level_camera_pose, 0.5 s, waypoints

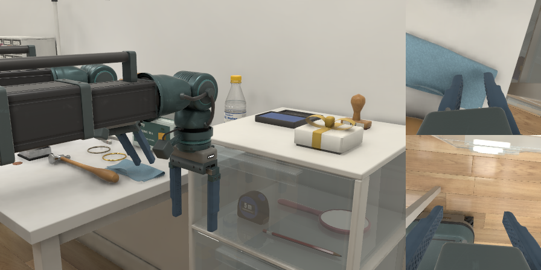R -17 349 709, 0 100 0, 74 0 -67, 80. L -145 320 962, 33 88 36, 93 -23 -28, 28. Camera 1112, 0 26 97, 100 0 0
R496587427500600500574500433080 L464580491533588536593477472028

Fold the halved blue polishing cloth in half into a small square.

L468581488530590533575499434028
